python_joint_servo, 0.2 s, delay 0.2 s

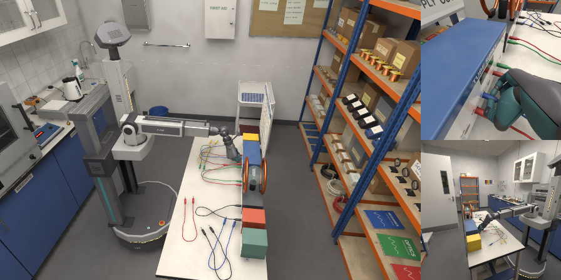R joints -1 86 144 -25 -62 113, 788 -49 31, 53 26 -81, 0 -95 -31, 0, tips 17 37 104, 19 56 102, 7 32 70, -8 29 65, -17 31 57. Torso joints 611. Base. Camera 650 -1371 1152, -4 81 -59, 100 6 1
arm.servo_j([-0.010, 1.502, 0.144, -0.430, -1.081, 1.968])
arm.gripper.move(0.000)
arm.move_thumb(0.017, 0.037, 0.104)
arm.move_index(0.019, 0.056, 0.102)
arm.move_middle(0.007, 0.032, 0.070)
arm.move_ring(-0.008, 0.029, 0.065)
arm.move_little(-0.017, 0.031, 0.057)
torso.move(0.611)
base.move(0.000, 0.000, 0.000)

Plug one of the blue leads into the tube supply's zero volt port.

arm.servo_j([-0.010, 1.502, 0.139, -0.428, -1.080, 1.965])
arm.move_thumb(0.017, 0.036, 0.104)
arm.move_index(0.020, 0.057, 0.103)
arm.move_middle(0.007, 0.032, 0.071)
arm.move_ring(-0.008, 0.029, 0.064)
arm.move_little(-0.016, 0.031, 0.058)
